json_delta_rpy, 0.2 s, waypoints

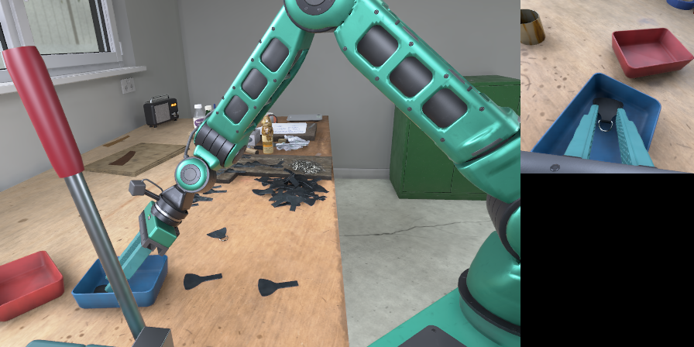R 741 492 27, 12 69 -71, 98 -17 0, 30. Camera 85 515 460, 81 -47 -35, -52 -85 -5

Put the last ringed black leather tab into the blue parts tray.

{"arm": {"position": {"x": 0.4, "y": -2.0, "z": 11.0}}}
